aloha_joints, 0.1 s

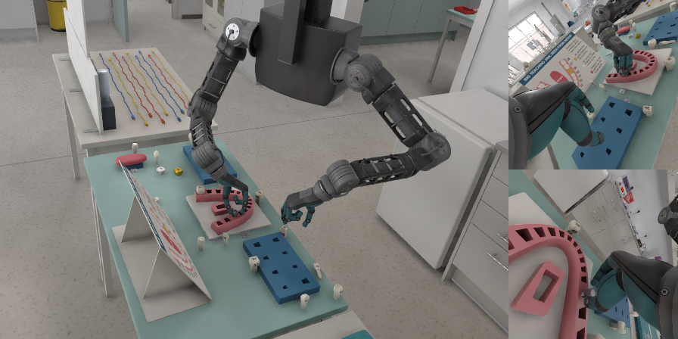R joints 18 17 -45 95 -116 76 75, 389 40 67, 30 32 -90, -74 67 -1, 14, tips 15 27 124, 15 68 126, 6 43 73, -10 40 66. L joints -5 59 -9 118 77 -61 -36, 419 279 170, 1 0 -100, -51 86 -1, 28, tips 15 -17 124, 15 -77 125, 6 -44 74, -10 -40 66. Torso joints 465. Base. Camera 1443 750 1082, -71 -44 -55, -58 81 9
[-0.089, 1.026, -0.157, 2.064, 1.336, -1.064, -0.626, 0.29, 0.015, -0.017, 0.124, 0.015, -0.077, 0.125, 0.006, -0.044, 0.074, -0.010, -0.040, 0.066, 0.311, 0.294, -0.787, 1.657, -2.031, 1.325, 1.310, 0.14, 0.015, 0.027, 0.124, 0.015, 0.068, 0.126, 0.006, 0.043, 0.073, -0.010, 0.040, 0.066, 0.465, 0.000, 0.000, 0.000]

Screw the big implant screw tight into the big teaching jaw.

[-0.090, 1.024, -0.157, 2.063, 1.336, -1.063, -0.628, 0.30, 0.015, -0.017, 0.124, 0.015, -0.076, 0.125, 0.006, -0.044, 0.075, -0.010, -0.040, 0.066, 0.444, 0.218, -0.851, 1.519, -2.015, 1.486, 1.477, 0.13, 0.015, 0.027, 0.124, 0.015, 0.067, 0.126, 0.006, 0.043, 0.074, -0.010, 0.040, 0.066, 0.466, 0.000, 0.000, 0.000]
